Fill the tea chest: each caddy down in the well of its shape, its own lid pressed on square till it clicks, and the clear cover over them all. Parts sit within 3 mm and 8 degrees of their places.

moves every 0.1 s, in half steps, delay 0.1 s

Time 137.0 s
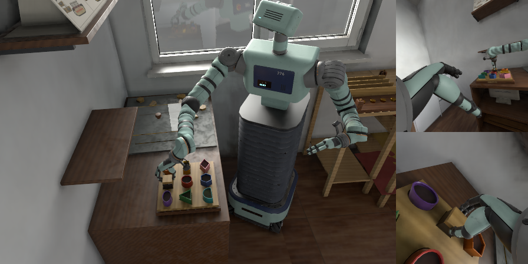C539 R451736455500600500400500495037t513513605i520563605m506563606e479691531 L609714467422562511552553567081t513510603i518411604m503410605e678716544

R500516502
R502516502t502533490i498483496m499484495
hold
Rt503533489m499483494
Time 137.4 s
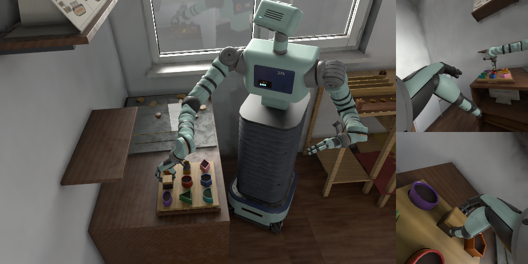C539 R451737455500600499400500495037t513513604i520563605m506563605e479691531 L609714468422561511552553567081t513510603i518411604m503410605e678716544

hold
R500514504t502526493i499487497m500487496
R500508504t500509499i500495499m500495499
R502502504t500499500i500501500m500501500
R502500504t500499500i500501500m500501500
R500498502t500498500i500502500m500501500
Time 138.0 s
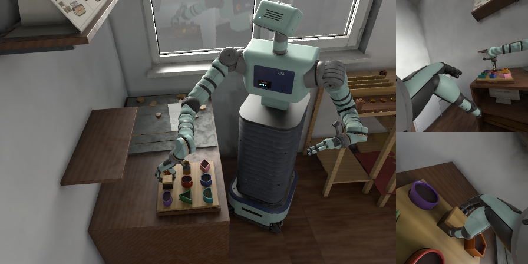C539 R451737455500600500400500495040t513512604i520564605m505564605e479692531 L609714467422562511552553567081t513510603i518411604m503410605e678717544

R500492502t500498500i500502500m500502500
R502488504t500495500i500505500m500505500
R500474506t500493500i500508500m500509500
R497458512500502500500t500499500i500503500m500503500
